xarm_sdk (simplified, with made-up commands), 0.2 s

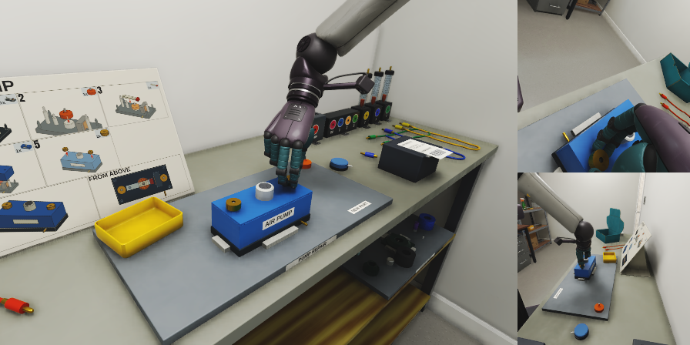R 518 154 98, 1 0 -100, -64 77 -1, 19, tips 15 28 124, 23 61 125, 6 63 125, -10 41 61, -21 40 56. Camera 72 455 369, 80 -41 -45, -43 -90 5
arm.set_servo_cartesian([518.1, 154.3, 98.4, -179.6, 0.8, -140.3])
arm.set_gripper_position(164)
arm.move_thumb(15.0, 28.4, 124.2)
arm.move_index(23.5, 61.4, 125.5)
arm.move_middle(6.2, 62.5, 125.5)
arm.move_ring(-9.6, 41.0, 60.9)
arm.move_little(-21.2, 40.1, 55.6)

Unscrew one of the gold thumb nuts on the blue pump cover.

arm.set_servo_cartesian([519.3, 153.9, 98.4, -180.0, 0.1, -109.4])
arm.set_gripper_position(31)
arm.move_thumb(14.4, 31.9, 123.4)
arm.move_index(23.0, 58.6, 124.5)
arm.move_middle(6.2, 59.5, 124.4)
arm.move_ring(-10.1, 40.8, 60.9)
arm.move_little(-20.5, 39.4, 56.2)
